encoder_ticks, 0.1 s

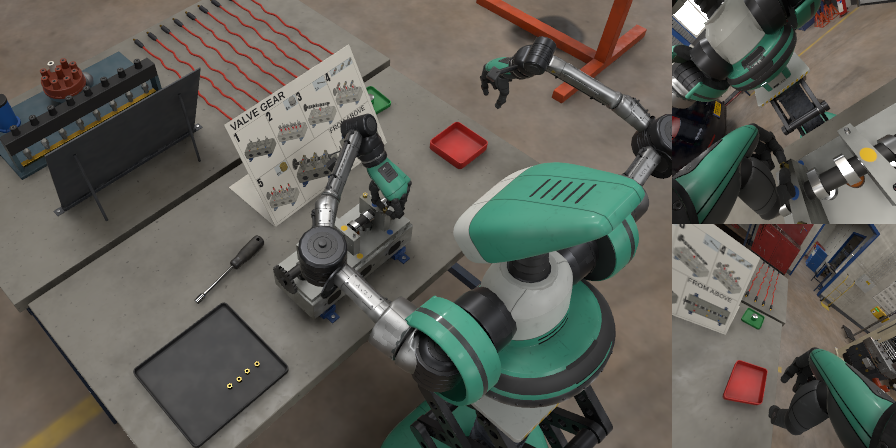R joints 125 87 -91 114 -102 85 -140, 472 -401 251, -1 0 -100, 97 -26 -1, 22, tips 15 21 124, 16 72 125, 6 44 74, -10 40 66, -21 39 60. L joints 103 11 -87 69 128 -109 -107, 432 -14 153, 0 1 -100, 99 11 0, 0, tips 18 -35 105, 19 -56 107, 6 -44 70, -10 -40 62, -21 -40 56. Torso joints 227. Base. Camera -257 697 1404, 47 -38 -80, -65 -76 -2
3472,3034,1013,3343,883,3020,459,22,15,21,124,16,72,125,6,44,74,-10,40,66,-21,39,60,3216,2170,1061,2836,3502,804,829,0,18,-35,105,19,-56,107,6,-44,70,-10,-40,62,-21,-40,56,227,0,0,2048

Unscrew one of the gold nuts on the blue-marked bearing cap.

3472,3033,1013,3344,883,3021,461,22,15,21,124,16,73,125,6,44,74,-10,40,66,-21,39,60,3209,2246,1071,2912,3518,922,1001,0,19,-42,103,21,-48,104,6,-44,67,-10,-40,59,-20,-41,55,227,0,0,2048
